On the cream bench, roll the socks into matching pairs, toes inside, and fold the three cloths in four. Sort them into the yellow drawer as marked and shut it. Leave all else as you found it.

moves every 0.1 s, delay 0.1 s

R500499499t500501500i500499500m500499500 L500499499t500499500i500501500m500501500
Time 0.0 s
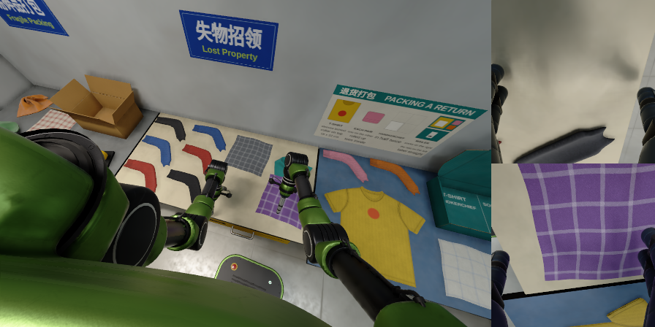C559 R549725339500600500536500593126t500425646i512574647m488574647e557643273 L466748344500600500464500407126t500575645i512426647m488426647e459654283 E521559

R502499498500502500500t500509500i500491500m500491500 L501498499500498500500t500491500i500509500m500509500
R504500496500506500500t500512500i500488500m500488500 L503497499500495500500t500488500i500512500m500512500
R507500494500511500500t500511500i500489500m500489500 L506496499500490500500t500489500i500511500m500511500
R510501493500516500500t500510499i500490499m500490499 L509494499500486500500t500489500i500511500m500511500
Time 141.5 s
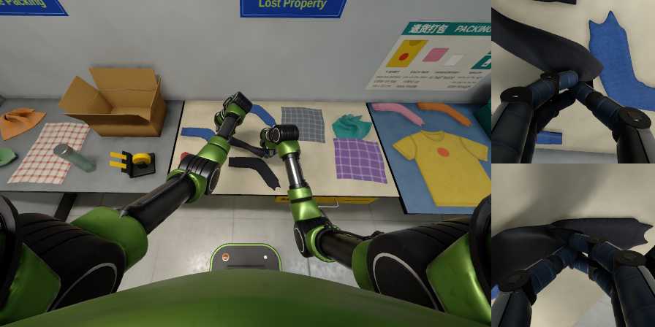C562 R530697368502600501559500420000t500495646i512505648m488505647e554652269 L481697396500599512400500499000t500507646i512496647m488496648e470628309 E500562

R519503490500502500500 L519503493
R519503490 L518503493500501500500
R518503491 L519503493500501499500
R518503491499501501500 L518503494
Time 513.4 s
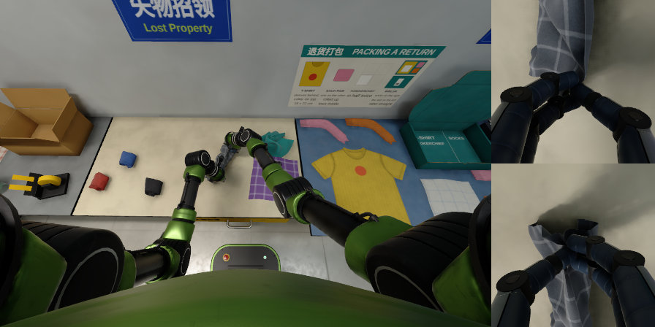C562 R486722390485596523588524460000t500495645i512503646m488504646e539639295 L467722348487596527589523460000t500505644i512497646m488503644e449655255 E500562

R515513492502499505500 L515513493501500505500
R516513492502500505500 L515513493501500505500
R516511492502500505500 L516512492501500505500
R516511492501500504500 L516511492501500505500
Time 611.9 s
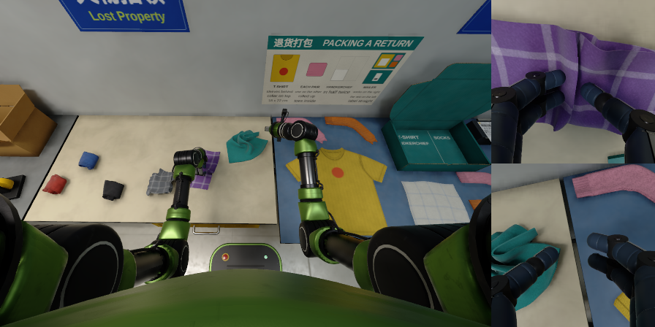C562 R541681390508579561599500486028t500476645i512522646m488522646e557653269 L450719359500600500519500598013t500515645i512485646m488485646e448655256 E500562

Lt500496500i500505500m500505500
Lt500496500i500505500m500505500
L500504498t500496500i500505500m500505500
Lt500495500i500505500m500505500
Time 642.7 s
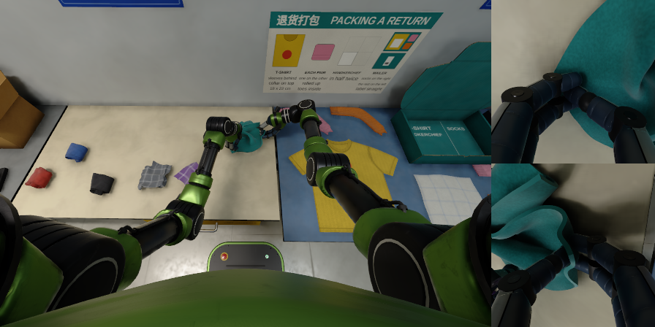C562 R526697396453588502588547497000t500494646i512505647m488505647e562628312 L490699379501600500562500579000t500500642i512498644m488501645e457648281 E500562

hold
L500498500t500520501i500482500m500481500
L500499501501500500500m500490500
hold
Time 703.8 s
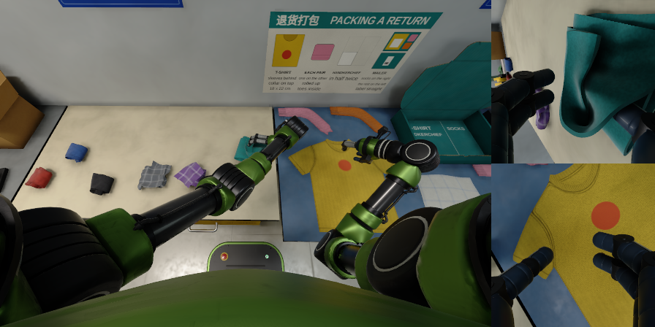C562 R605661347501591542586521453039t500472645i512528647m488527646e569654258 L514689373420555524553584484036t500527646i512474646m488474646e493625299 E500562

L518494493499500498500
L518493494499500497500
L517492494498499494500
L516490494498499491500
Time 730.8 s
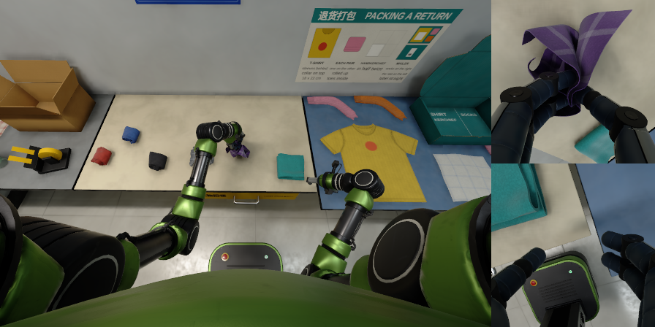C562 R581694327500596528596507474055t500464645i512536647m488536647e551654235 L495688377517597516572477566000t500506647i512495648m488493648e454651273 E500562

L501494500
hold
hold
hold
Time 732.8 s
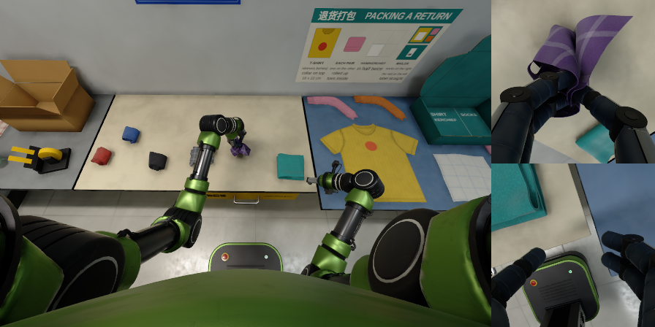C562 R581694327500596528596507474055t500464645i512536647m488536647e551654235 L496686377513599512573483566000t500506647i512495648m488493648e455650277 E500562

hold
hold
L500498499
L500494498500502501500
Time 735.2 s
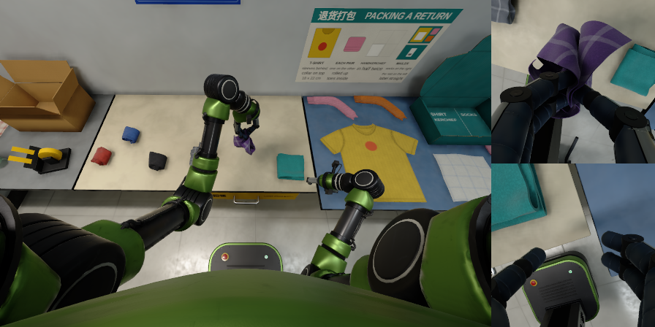C562 R581694327500596528596507474055t500464645i512536647m488536647e551654235 L504650363500600500598500522000t500506647i512495648m488493648e463643291 E500562

hold
hold
hold
hold
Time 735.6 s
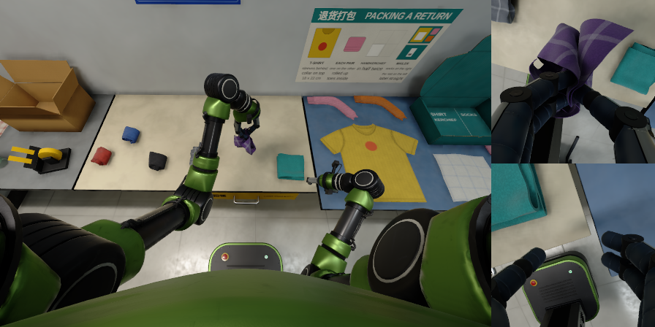C562 R581694327500596528596507474055t500464645i512536647m488536647e551654235 L504650362500600500598500521000t500506647i512495648m488493648e463643292 E500562

hold
hold
hold
hold
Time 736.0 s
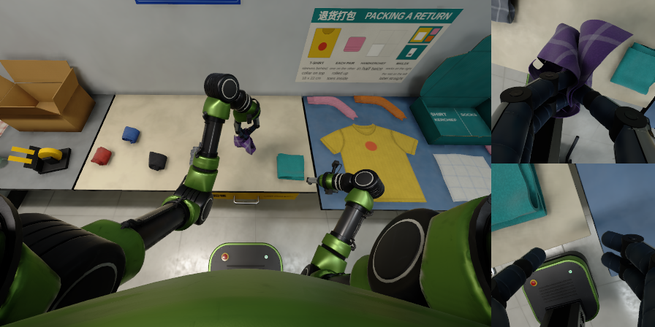C562 R581694327500596528596507474055t500464645i512536647m488536647e551654235 L504650363500600500598500521000t500506647i512495648m488493648e463643292 E500562

hold
hold
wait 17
Lt500481490m500495499
hold
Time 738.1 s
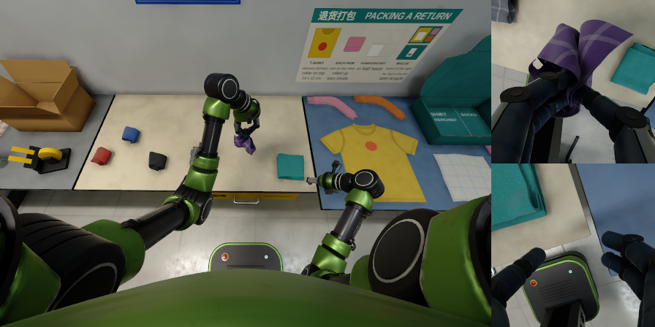C562 R581694327500596528596507474055t500464645i512536647m488536647e551654235 L504650363500600500598500521000t500505647i512495648m488493648e463643292 E500562

Lm500495499
Lm500495499
Lm500495499
Lm500495499
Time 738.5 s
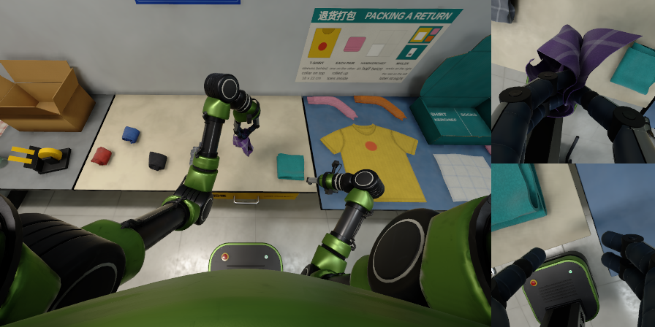C562 R581694327500596528596507474055t500464645i512536647m488536647e551654235 L504650363500600500598500521000t500503646i512494648m488487647e463643292 E500562

Lm500494499
Lm500493500
Lm500492500
Lm500491500
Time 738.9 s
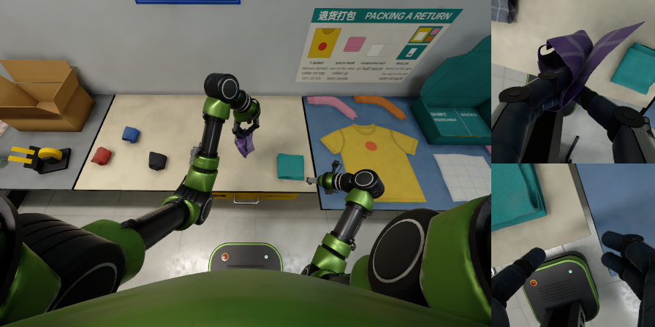C562 R581694327500596528596507474055t500464645i512536647m488536647e551654235 L504650363500600500598500521000t500503646i512493648m488480646e463643292 E500562

Lm500493500
hold
hold
hold
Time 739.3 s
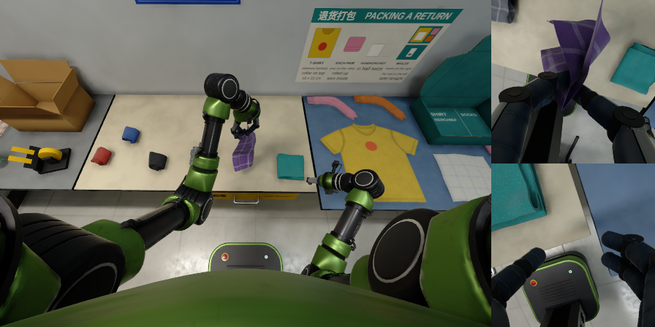C562 R581694327500596528596507474055t500464645i512536647m488536647e551654235 L504650363500600500598500521003t500503646i512493648m488472646e463643292 E500562

hold
hold
hold
hold
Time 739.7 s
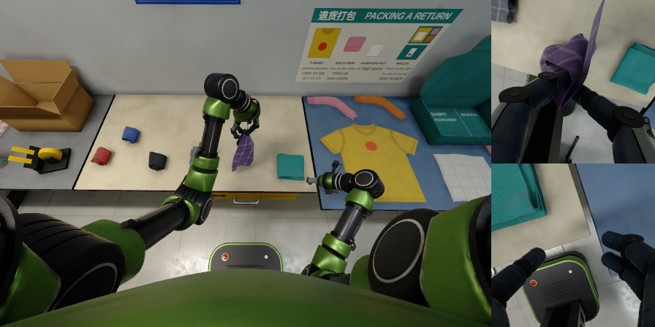C562 R581694327500596528596507474055t500464645i512536647m488536647e551654235 L504650363500600500598500521003t500503646i512493648m488471646e463643292 E500562

hold
hold
hold
hold
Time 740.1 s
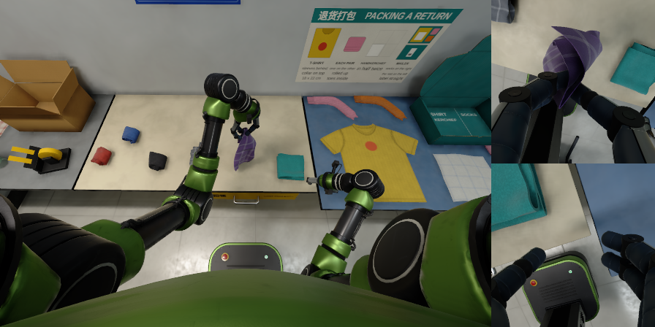C562 R581694327500596528596507474055t500464645i512536647m488536647e551654235 L504650363500600500598500521003t500503646i512493648m488471646e463643292 E500562

hold
hold
hold
hold
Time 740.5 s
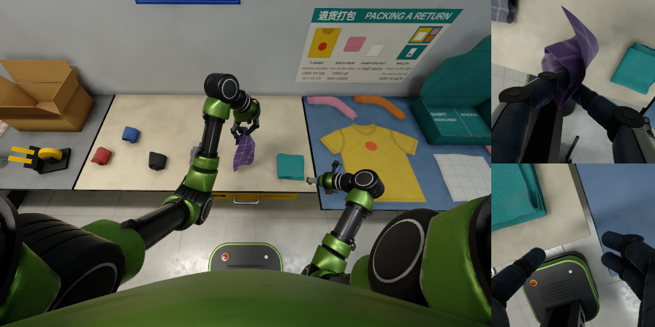C562 R581694327500596528596507474055t500464645i512536647m488536647e551654235 L504650363500600500598500521003t500503646i512493648m488471646e463643292 E500562

hold
hold
hold
hold
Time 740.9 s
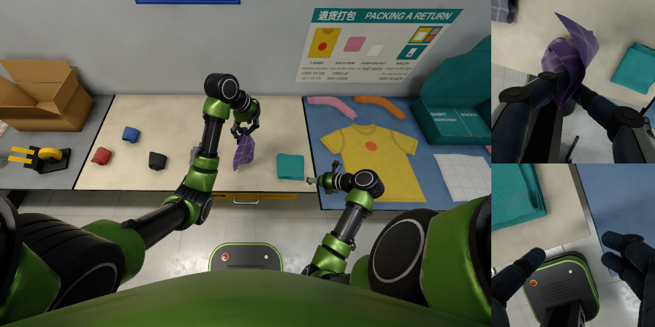C562 R581694327500596528596507474055t500464645i512536647m488536647e551654235 L504650363500600500598500521003t500503646i512493648m488471646e463643292 E500562

hold
hold
hold
hold
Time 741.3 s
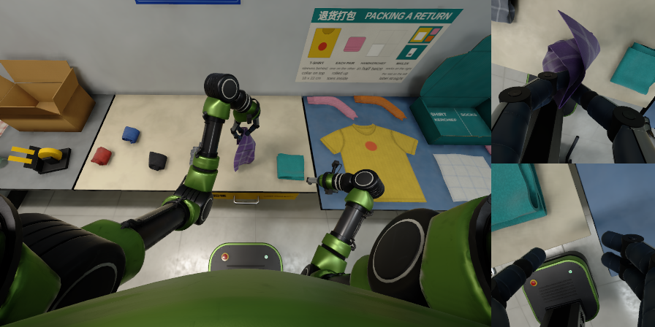C562 R581694327500596528596507474055t500464645i512536647m488536647e551654235 L504650363500600500598500521003t500503646i512493648m488471646e463643292 E500562

hold
hold
hold
hold
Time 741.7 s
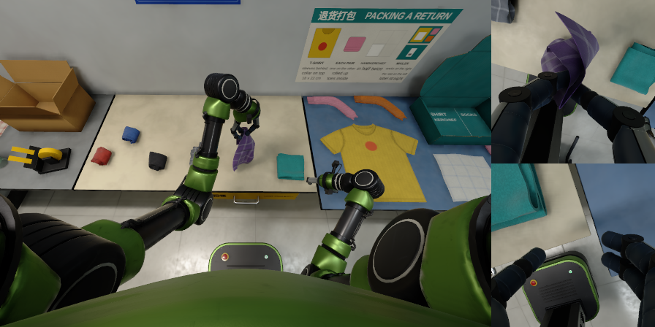C562 R581694327500596528596507474055t500464645i512536647m488536647e551654235 L504650363500600500598500521003t500503646i512493648m488471646e463643292 E500562

hold
hold
hold
hold
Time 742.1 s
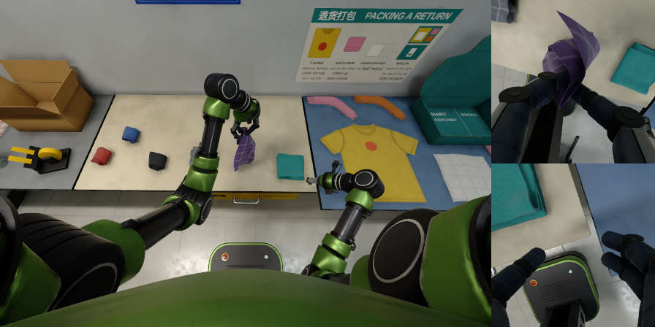C562 R581694327500596528596507474055t500464645i512536647m488536647e551654235 L504650363500600500598500521003t500503646i512493648m488471646e463643292 E500562

hold
hold
hold
hold
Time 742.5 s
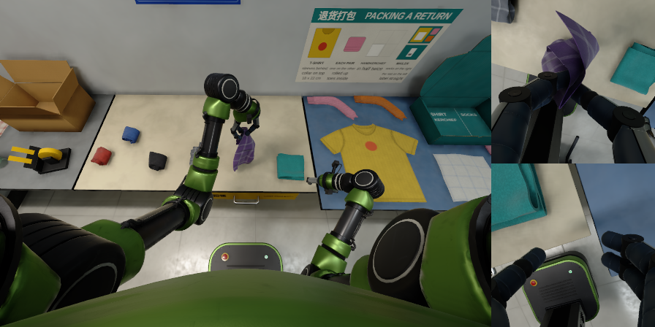C562 R581694327500596528596507474055t500464645i512536647m488536647e551654235 L504650363500600500598500521003t500503646i512493648m488471646e463643292 E500562

hold
hold
hold
hold
hold
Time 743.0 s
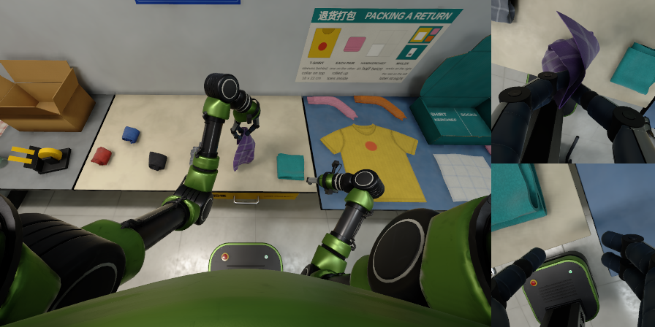C562 R581694327500596528596507474055t500464645i512536647m488536647e551654235 L504650363500600500598500521003t500503646i512493648m488471646e463643292 E500562

hold
hold
hold
hold
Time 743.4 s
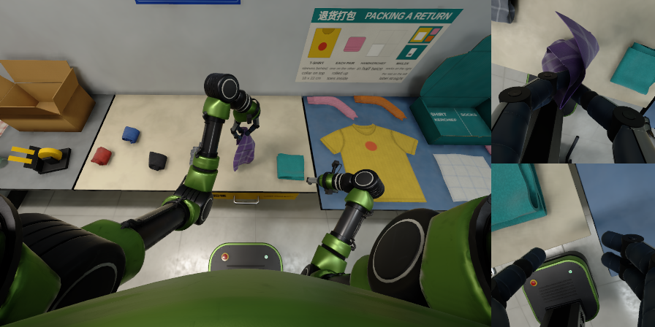C562 R581694327500596528596507474055t500464645i512536647m488536647e551654235 L504650363500600500598500521003t500503646i512493648m488471646e463643292 E500562

hold
hold
hold
hold
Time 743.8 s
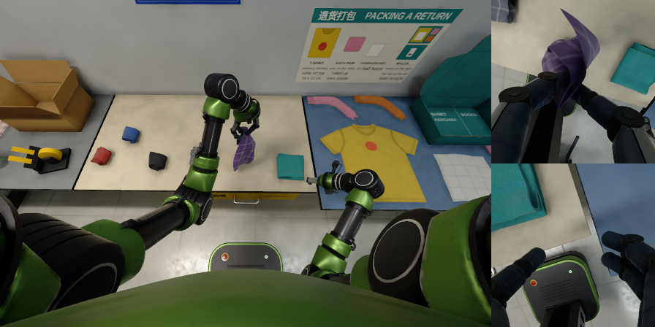C562 R581694327500596528596507474055t500464645i512536647m488536647e551654235 L504650363500600500598500521003t500503646i512493648m488471646e463643292 E500562

hold
hold
hold
hold
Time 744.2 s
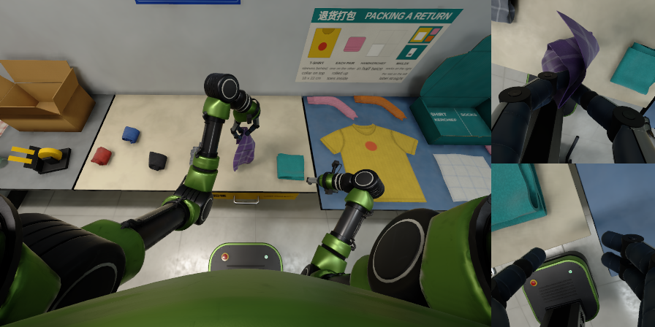C562 R581694327500596528596507474055t500464645i512536647m488536647e551654235 L504650363500600500598500521003t500503646i512493648m488471646e463643292 E500562

hold
hold
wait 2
Lt500493495i500505497m500506500
Lt500499497i500503498m500507500
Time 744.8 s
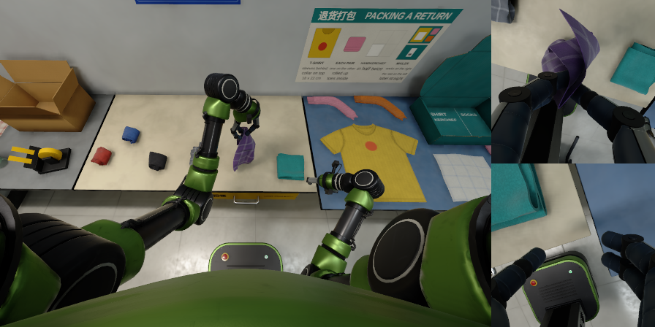C562 R581694327500596528596507474055t500464645i512536647m488536647e551654235 L504650363500600500598500521003t500503646i512493648m488471646e463643292 E500562

Lm500511498
Lt500497496i500505497m500511497
Lm500511497
Li500505497m500510497
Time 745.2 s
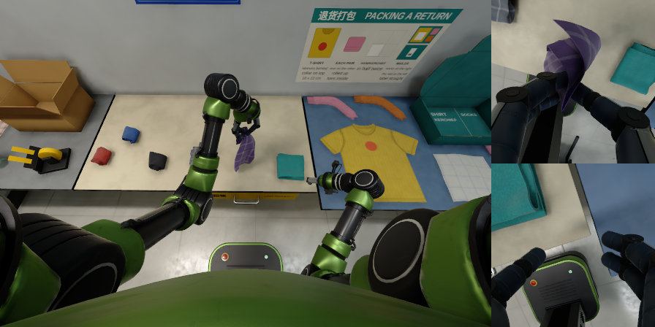C562 R581694327500596528596507474055t500464645i512536647m488536647e551654235 L504650363500600500598500521000t500504644i512493647m488481645e463643292 E500562

Lt500496498i500506497m500509498
Li500506496m500509498
Lm500508498
Li500507496m500509497
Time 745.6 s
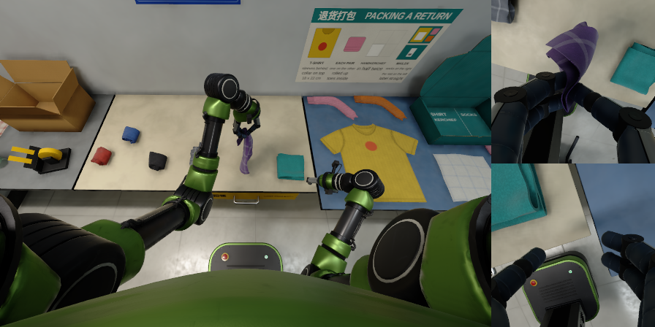C562 R581694327500596528596507474055t500464645i512536647m488536647e551654235 L504650363500600500598500521000t500504643i512492646m488490643e463643292 E500562

Li500508496m500509497
Lm500509497
Lm500509497
Lm500510496
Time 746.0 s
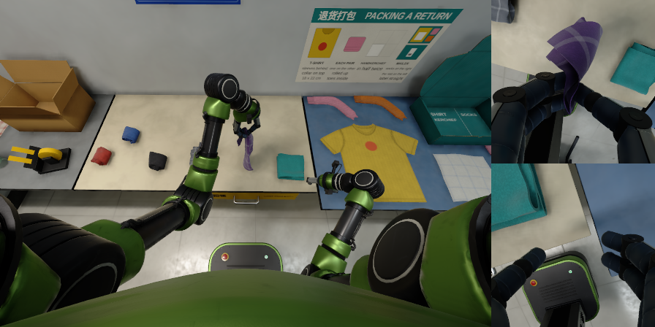C562 R581694327500596528596507474055t500464645i512536647m488536647e551654235 L504650363500600500598500521000t500505643i512493645m488492643e463643292 E500562

Li500507496
hold
Li500507496
hold
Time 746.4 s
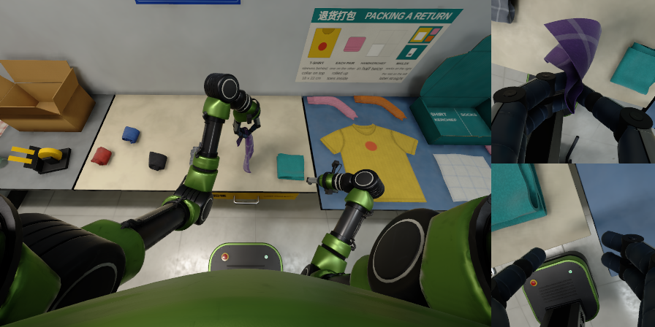C562 R581694327500596528596507474055t500464645i512536647m488536647e551654235 L504650363500600500598500521000t500506643i512494645m488493643e463643292 E500562

Li500507496
hold
hold
hold
